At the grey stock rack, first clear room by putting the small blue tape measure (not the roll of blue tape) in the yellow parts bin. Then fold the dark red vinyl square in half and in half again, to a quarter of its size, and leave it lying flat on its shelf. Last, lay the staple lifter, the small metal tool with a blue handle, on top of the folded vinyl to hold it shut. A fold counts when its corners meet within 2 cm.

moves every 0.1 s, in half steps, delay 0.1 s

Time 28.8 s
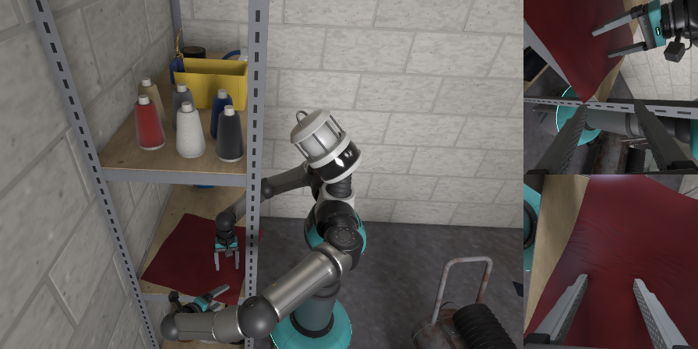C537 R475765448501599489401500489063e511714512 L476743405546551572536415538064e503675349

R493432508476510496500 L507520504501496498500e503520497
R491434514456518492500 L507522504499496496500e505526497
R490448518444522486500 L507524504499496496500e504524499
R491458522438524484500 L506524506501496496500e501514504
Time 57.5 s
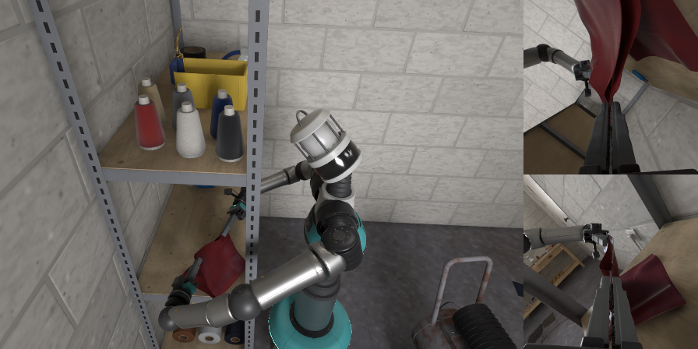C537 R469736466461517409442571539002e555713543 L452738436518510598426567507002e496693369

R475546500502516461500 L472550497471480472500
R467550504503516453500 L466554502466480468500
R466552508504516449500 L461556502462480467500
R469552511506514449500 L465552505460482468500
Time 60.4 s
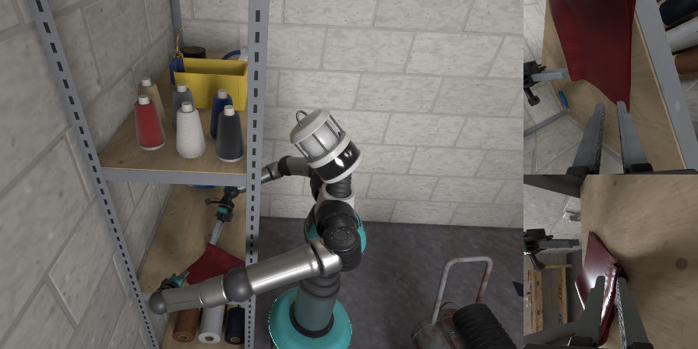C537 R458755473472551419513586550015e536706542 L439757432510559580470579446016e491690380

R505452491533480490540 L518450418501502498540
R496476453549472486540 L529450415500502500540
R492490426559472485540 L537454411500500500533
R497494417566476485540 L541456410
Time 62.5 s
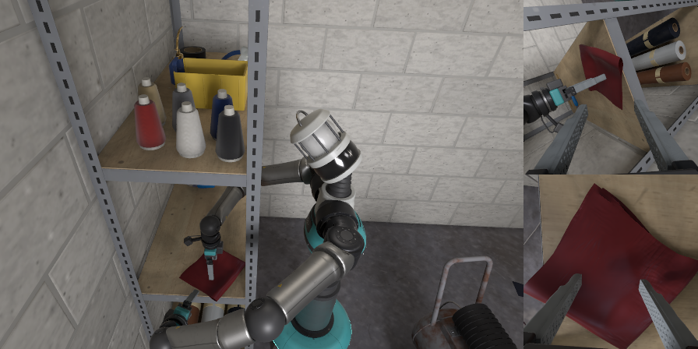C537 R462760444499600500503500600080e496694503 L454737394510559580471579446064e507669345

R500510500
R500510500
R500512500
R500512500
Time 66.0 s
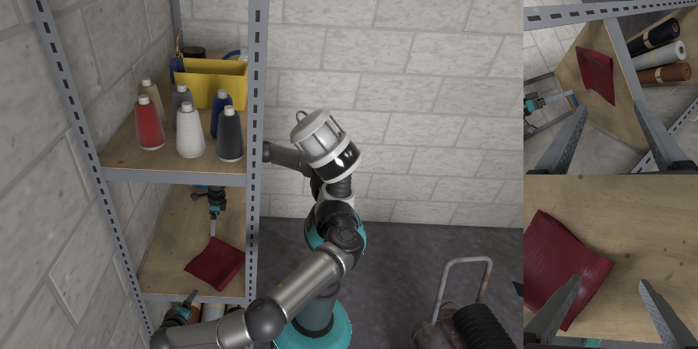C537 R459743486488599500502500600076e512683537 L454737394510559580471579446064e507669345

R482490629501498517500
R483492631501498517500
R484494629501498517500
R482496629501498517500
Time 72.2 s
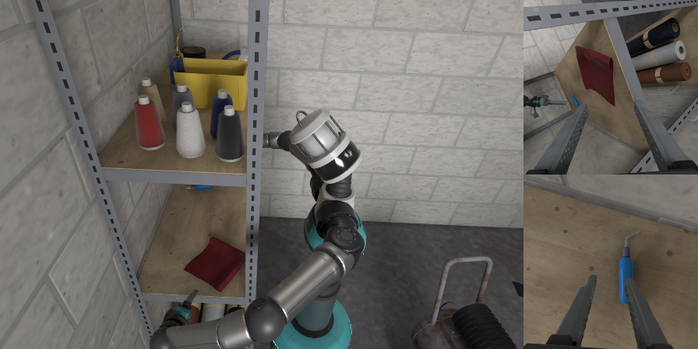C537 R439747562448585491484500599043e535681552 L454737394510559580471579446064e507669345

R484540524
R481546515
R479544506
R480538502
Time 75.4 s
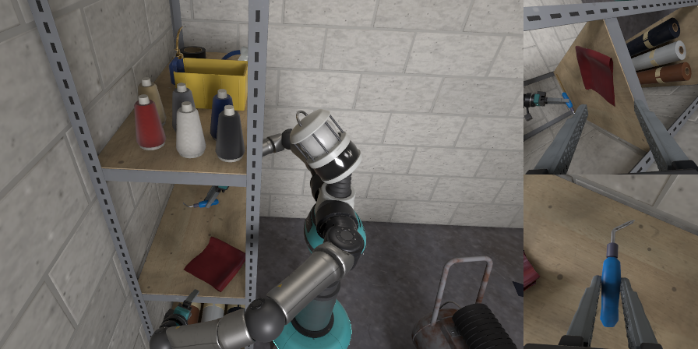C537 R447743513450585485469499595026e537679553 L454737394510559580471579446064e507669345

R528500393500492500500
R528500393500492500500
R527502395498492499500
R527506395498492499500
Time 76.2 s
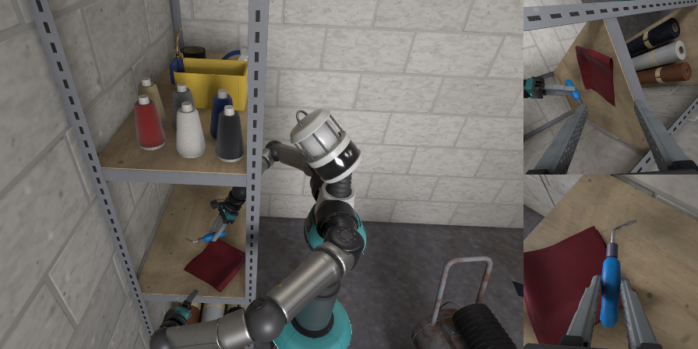C537 R459745467452585479458499591026e520688542 L454737394510559580471579446064e507669345

R518544432499494502500e474540458
R513552460e489536469
R507552483500498500500
R501532496
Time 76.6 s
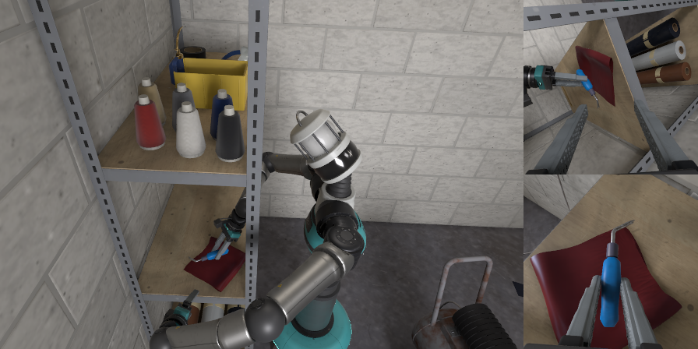C537 R463755455453585477455499590026e514696533 L454737394510559580471579446064e507669345

R500510500
hold
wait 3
R500502500
R500506500
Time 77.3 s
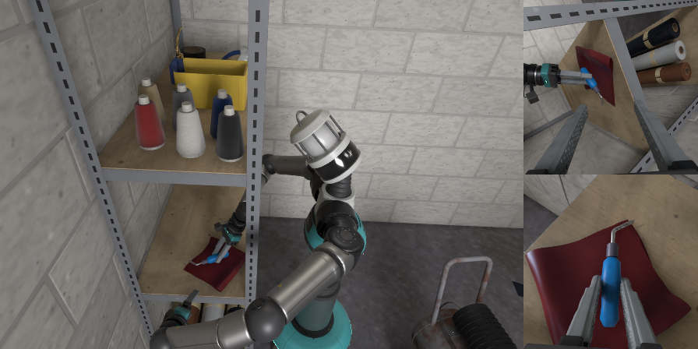C537 R463758455453585477455499589026e514698532 L454737394510559580471579446064e507669345

R500510500
R500512500
R503512499
R502510501
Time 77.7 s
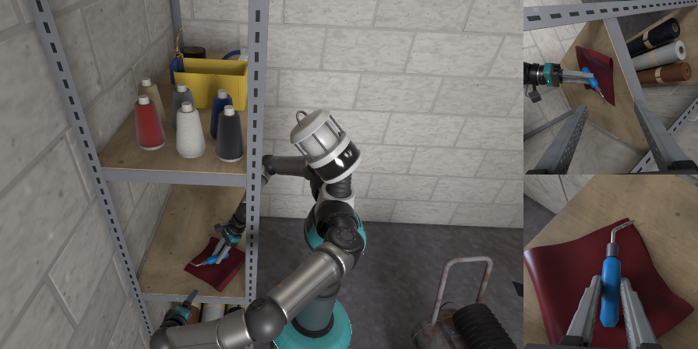C537 R463760455453585477455499589026e515699532 L454737394510559580471579446064e507669345

R500510500
R500510500
R500512500
R500500500
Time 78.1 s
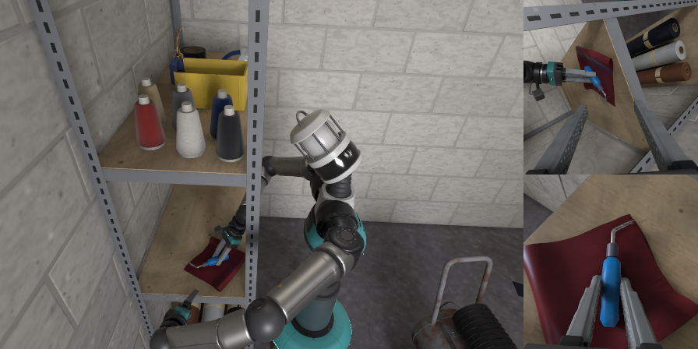C537 R463762455453585477455499589026e515700532 L454737394510559580471579446064e507669345

R502498501
hold
hold
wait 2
R500500500500500500522
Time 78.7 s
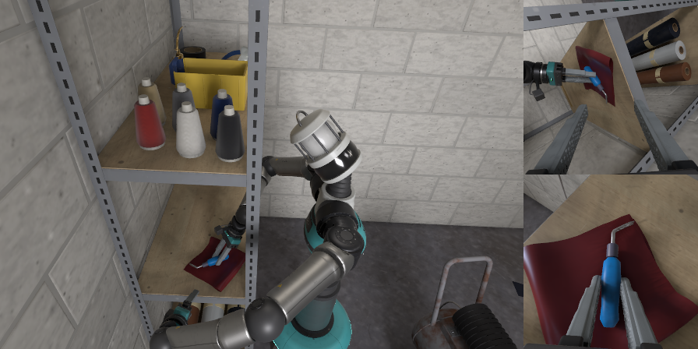C537 R463762455453585477455499589026e515700532 L454737394510559580471579446064e507669345

hold
hold
hold
R502496501
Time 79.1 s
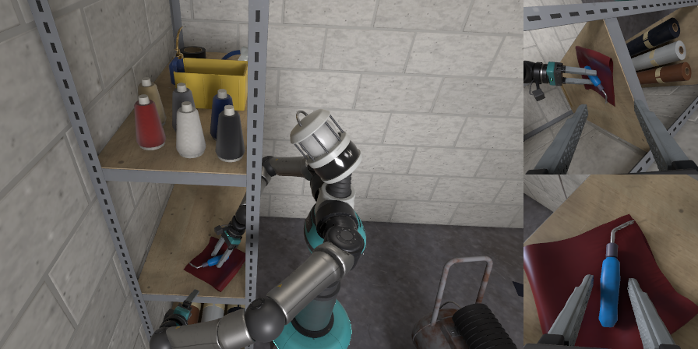C537 R463762455453585477455499589048e515700532 L454737394510559580471579446064e507669345

R505472504
R508446509
R511428525501500498500
R516424541502502494500
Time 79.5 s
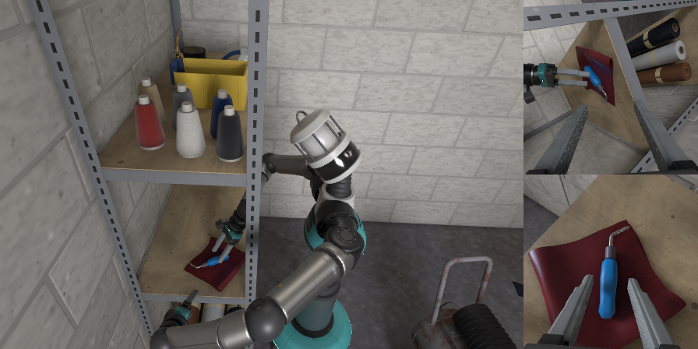C537 R464754456453585477455499589048e515698533 L454737394510559580471579446064e507669345

R521432566502502492500
R525446586504500489500
R526462597506500487500
R524474600506500487500
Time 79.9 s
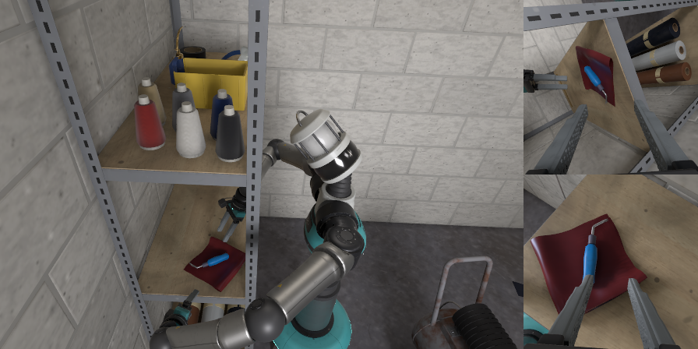C537 R469740472458588479455500589048e522687544 L454737394510559580471579446064e507669345

R525484605506500487500
R524490607506500489500
R523494600506500489500
R521498591504500489500
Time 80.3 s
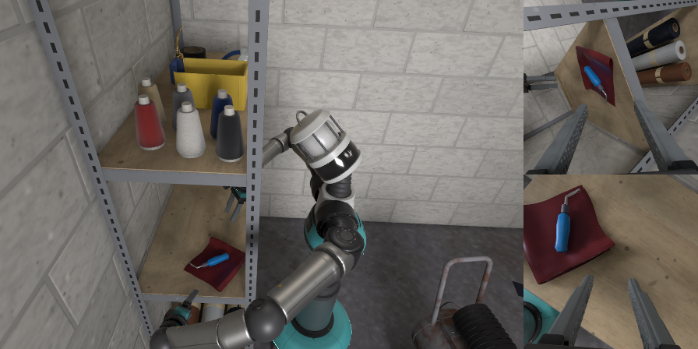C537 R474737495466593483455499589048e539678554 L454737394510559580471579446064e507669345

R517500579503500490500
R513502563504500493500
R508502534504500495500
hold
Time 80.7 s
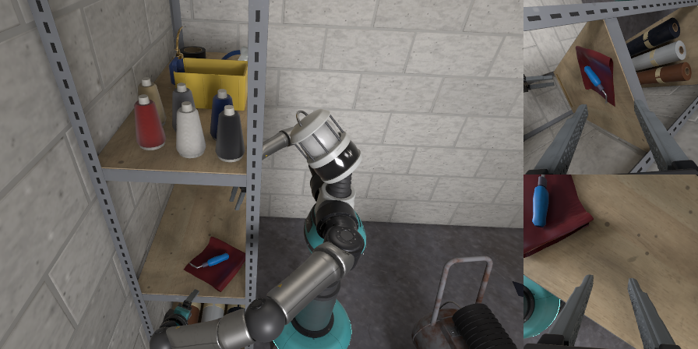C537 R478737510472595486455500589048e550673557 L454737394510559580471579446064e507669345

hold
hold
hold
hold
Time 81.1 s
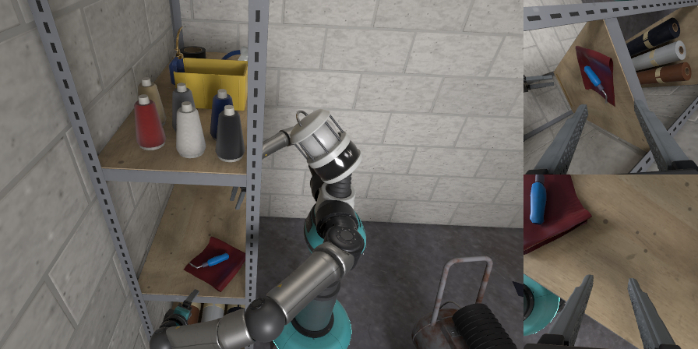C537 R478737510472595486455500589048e550673557 L454737394510559580471579446064e507669345

hold
hold
hold
hold
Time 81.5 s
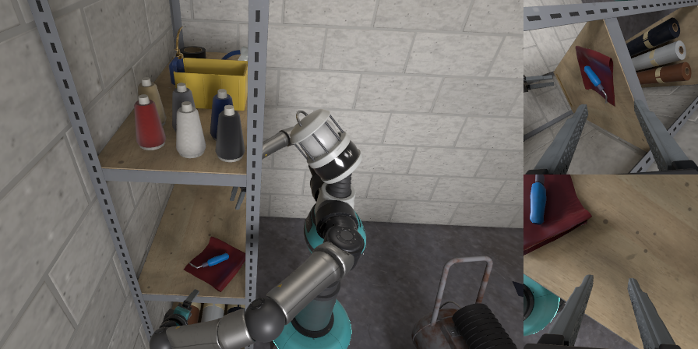C537 R478737510472595486455500589048e550673557 L454737394510559580471579446064e507669345

done
